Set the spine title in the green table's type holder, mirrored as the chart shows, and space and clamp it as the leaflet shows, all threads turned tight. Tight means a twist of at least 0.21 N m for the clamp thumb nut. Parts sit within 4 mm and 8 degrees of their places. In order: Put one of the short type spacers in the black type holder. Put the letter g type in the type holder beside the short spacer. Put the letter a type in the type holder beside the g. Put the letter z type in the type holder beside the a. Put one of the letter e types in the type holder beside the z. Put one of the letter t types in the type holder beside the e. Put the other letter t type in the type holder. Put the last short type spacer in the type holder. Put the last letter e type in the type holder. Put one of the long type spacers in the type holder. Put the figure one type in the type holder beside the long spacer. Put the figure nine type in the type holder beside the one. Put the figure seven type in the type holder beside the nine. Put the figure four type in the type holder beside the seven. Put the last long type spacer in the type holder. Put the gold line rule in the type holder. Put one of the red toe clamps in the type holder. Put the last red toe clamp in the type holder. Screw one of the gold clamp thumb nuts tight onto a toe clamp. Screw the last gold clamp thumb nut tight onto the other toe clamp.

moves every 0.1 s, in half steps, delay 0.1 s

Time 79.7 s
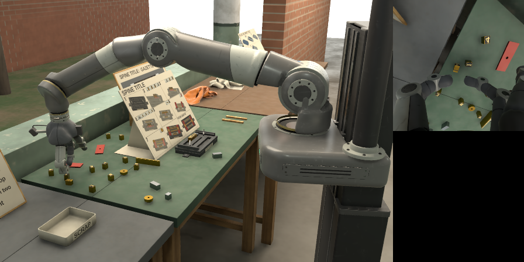C520 R394650562501600507487493599023t500476658i530624657m500522660r470624657e482544532

R503502497506402496500t500501500e513476516
R505498498505402498500
R505496498504402500500
R507496499506402501500
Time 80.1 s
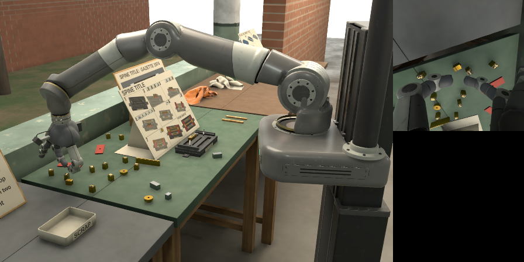C520 R395650562497599510422492562021t500477658i530624657m500521660r470624657e484539535

R508492497506402501500
R510488498506402502500
R511488500505404504500
R511490500503404503500
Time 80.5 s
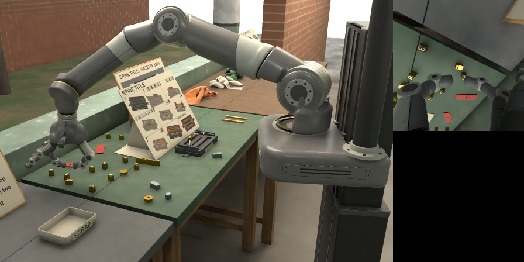C520 R397649561488599510401489489021t500477658i530624657m500521660r470624657e489531541

R509494499503406503500
R506500501502410505500
R502514501500416504500e523530558
R497530503498424504500
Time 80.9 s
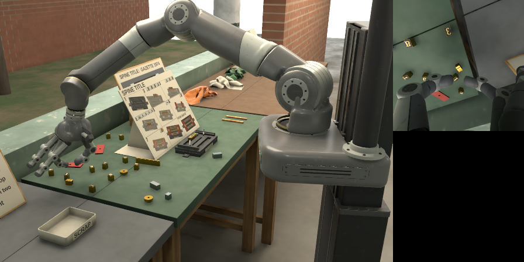C520 R398647561481598501434488426021t500477658i530624657m500521660r470624657e496529552

R489540504498442504500
R488540502498460504500
R488530502499478502500
R488520502500492500500
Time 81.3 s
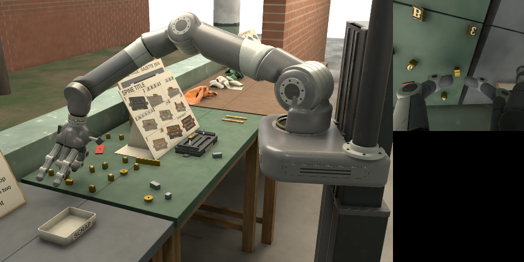C520 R397655561480598491475486404021t500477658i530624657m500521660r470624657e497540560

R492512499500498500500
hold
hold
hold
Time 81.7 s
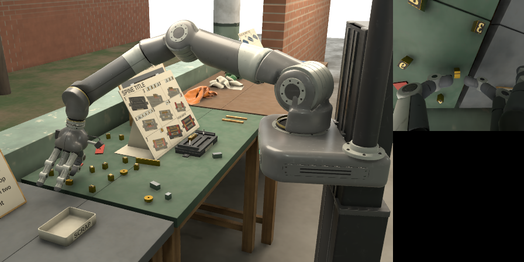C520 R395658561481598490479486403021t500477658i530624657m500521660r470624657e495544560

hold
R500512500
R501524498
R499530497t500502499i500499501m500497498r500499501
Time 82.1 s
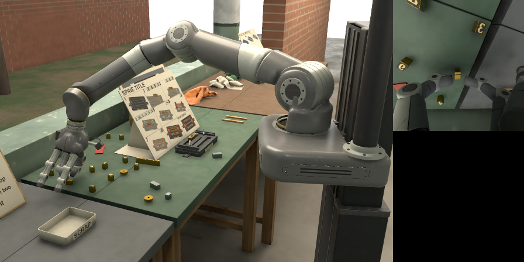C520 R395660561481598490479486403021t500477658i530624657m500521660r470624657e495545560

R496524498t500501500i500501500m500499500r500501500
R498514499t500502500i500499501m500496499r500499501
Rt500504498i500493506m500493497r500494505
Rt500499500i500501500m500501500r500500499
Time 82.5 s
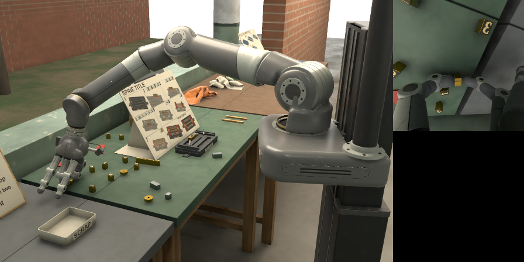C520 R395664561481598490479486403017t500478657i530624658m500518659r470623658e494549559

Rt500503501m500498502r500504497
Rt500500501i500503497m500500501
Rt500503499i500497503m500494498r500502498
Rt500507497i500493506m500489495r500495505
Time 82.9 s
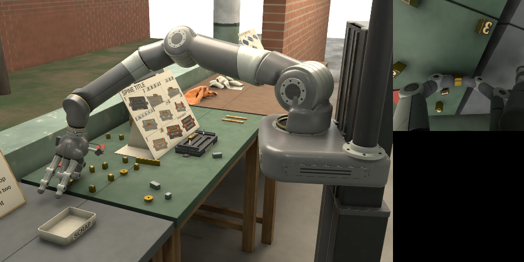C520 R395664561481598490479486403013t500480658i530624657m500516660r470623658e494548559

Rt500508496i500492506m500489494r500492506
Ri500492506m500490496r500492506
Rt500507497i500492506r500491506
Ri500492505r500496503
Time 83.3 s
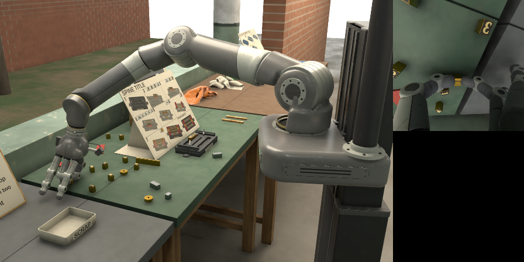C520 R395664561481598490479486403009t500482657i530615665m500514659r470611668e494548559

Ri500492505m500490495
Ri500492505
R499496497i500492505r500501499
R498492499i500492505
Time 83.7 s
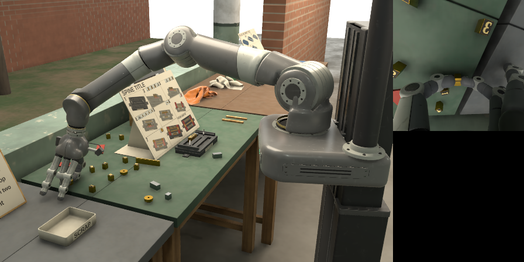C520 R395664561481598490479486403009t500482657i530604672m500514659r470608670e494548559

R500478500
R503462499i500496502r500497502
R511450494500510500500
R523446488500524500500
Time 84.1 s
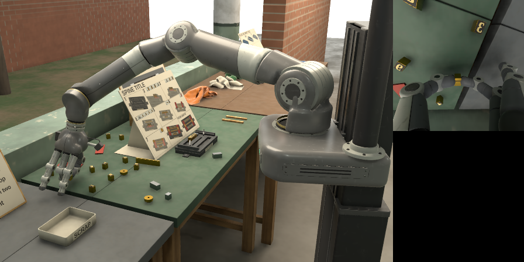C520 R395658561480598490478486403009t500482657i530597676m500514659r470607671e495545559

R542462483500546500500e516408472
R560484482500566500500e504394434
R566494483501576498500e494400404
R564492488501582498500e492418398
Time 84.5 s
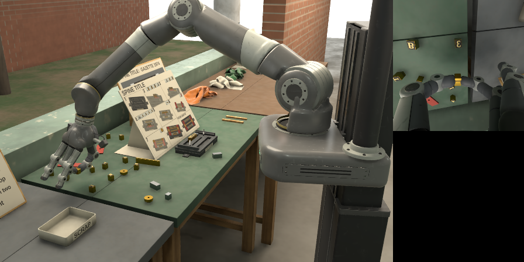C520 R405651557478597499442486420009t500482657i530597676m500514659r470605672e498525552

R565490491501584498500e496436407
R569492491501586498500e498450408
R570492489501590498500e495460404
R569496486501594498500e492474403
